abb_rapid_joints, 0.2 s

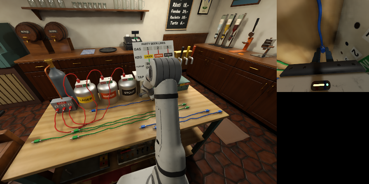R joints 9 30 106 -55 33 128, 633 -186 822, 28 -49 -82, 95 5 30, 16. Torso joints 350. Base. Camera 7 129 1396, 78 -20 -60, -24 -97 0
MoveAbsJ [8.6,30.1,106.3,-54.8,32.8,127.8], vmax, fine, tool0;
g_MoveTo 16.3;
Set_torso [350.2];
Set_base [0.0,0.0,0.0];

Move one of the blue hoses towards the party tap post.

MoveAbsJ [8.6,30.1,106.0,-54.2,32.8,127.1], vmax, fine, tool0;
g_MoveTo 0.0;
Set_base [0.1,0.0,0.0];
